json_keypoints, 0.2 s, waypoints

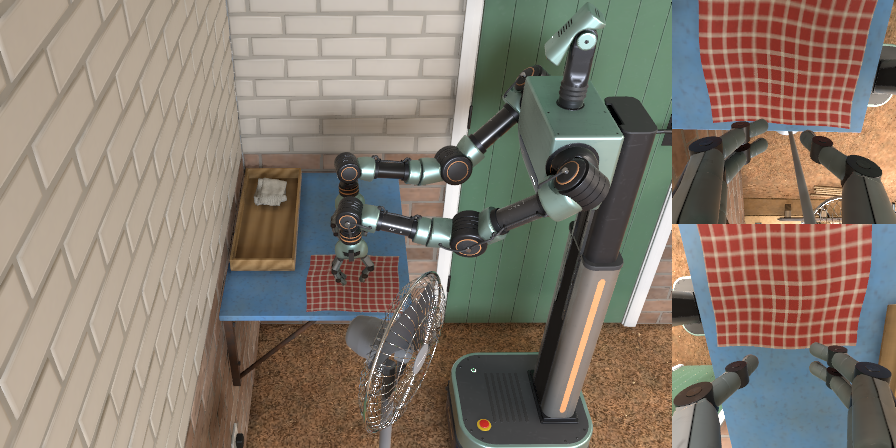R 600 -97 932, -7 4 -100, 100 -1 -7, 56, tips 0 -37 145, 12 36 147, -12 36 147. L 602 105 932, -4 -2 -100, -100 2 4, 34, tips 0 26 146, 12 -25 147, -12 -25 146. Base. Camera 640 1589 2322, 0 -78 -63, -100 0 -1
{"right": {"points": [608.3, -101.7, 1051.4, 562.7, -96.0, 934.3, 638.0, -97.0, 929.2], "thumb": [0.0, -36.8, 145.4], "index": [11.5, 35.8, 146.7], "middle": [-11.5, 35.8, 146.8]}, "left": {"points": [607.3, 107.6, 1051.5, 574.9, 105.9, 932.8, 629.3, 105.0, 930.5], "thumb": [0.0, 26.3, 145.7], "index": [11.5, -25.2, 146.5], "middle": [-11.5, -25.3, 146.5]}, "base": [0.0, 0.0, 0.000]}

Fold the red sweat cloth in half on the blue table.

{"right": {"points": [607.8, -101.1, 1040.4, 568.2, -96.0, 922.5, 634.3, -96.9, 918.9], "thumb": [0.0, -33.7, 145.4], "index": [11.5, 32.7, 146.8], "middle": [-11.5, 33.0, 146.8]}, "left": {"points": [607.2, 106.6, 1040.5, 576.8, 105.9, 921.3, 631.2, 105.1, 919.9], "thumb": [0.0, 26.2, 145.7], "index": [11.5, -25.0, 146.6], "middle": [-11.5, -25.7, 146.5]}}
